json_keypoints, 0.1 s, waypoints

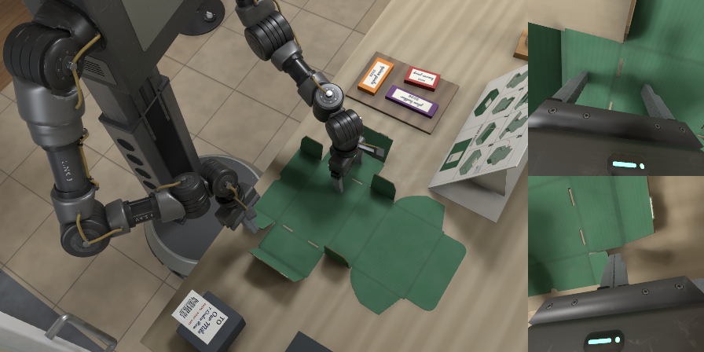R 375 -207 57, 37 -7 -93, -17 -99 1, 0. L 537 61 16, 14 -3 -99, -17 -98 0, 96. Base. Camera 713 -603 1265, -27 39 -88, 89 44 -8
{"right": {"points": [330.9, -199.2, 168.6, 376.5, -197.5, 57.2, 373.1, -217.2, 57.3]}, "left": {"points": [520.6, 63.6, 134.6, 527.5, 3.5, 15.9, 547.4, 117.5, 15.8]}, "base": [0.0, 0.0, 0.000]}

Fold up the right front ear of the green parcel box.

{"right": {"points": [336.3, -173.8, 179.1, 382.4, -172.4, 67.6, 377.9, -196.9, 68.2]}, "left": {"points": [519.9, 65.6, 121.9, 527.4, 5.5, 3.2, 547.1, 119.7, 3.2]}}
